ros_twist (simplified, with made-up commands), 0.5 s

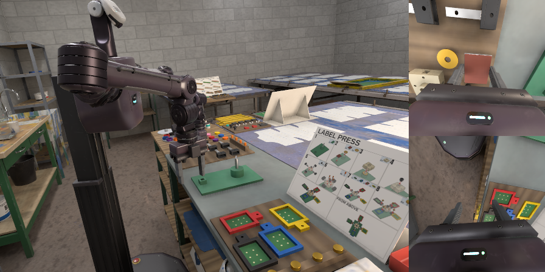R 354 -289 211, 0 0 -100, 82 57 0, 70. L 366 330 73, 0 0 -100, 33 -94 0, 57. Base. Camera 429 -1051 575, -3 96 -29, 100 0 -9

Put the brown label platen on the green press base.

right_twist: {linear: {x: 0.000, y: 0.000, z: 0.000}, angular: {x: 0.00, y: 0.00, z: 0.00}}
right_gripper: {position: 0.070}
left_twist: {linear: {x: 0.002, y: -0.129, z: 0.056}, angular: {x: 0.00, y: 0.00, z: -0.01}}
left_gripper: {position: 0.047}
cmd_vel: {linear: {x: 0.000, y: 0.000}, angular: {z: 0.000}}
